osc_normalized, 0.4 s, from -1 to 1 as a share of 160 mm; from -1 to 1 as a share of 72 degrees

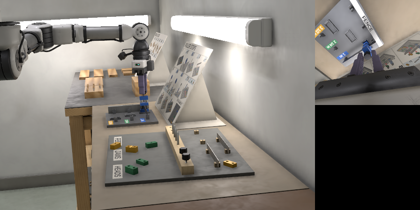R 677 384 101, 0 0 -100, 36 93 0, 22. Base. Camera 511 -1314 404, 12 97 -21, 99 -14 -5

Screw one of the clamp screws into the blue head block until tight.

[0.001, 0.002, 0.002, -0.001, 0.002, 0.004, 0.65, 0.000, 0.000, 0.000]
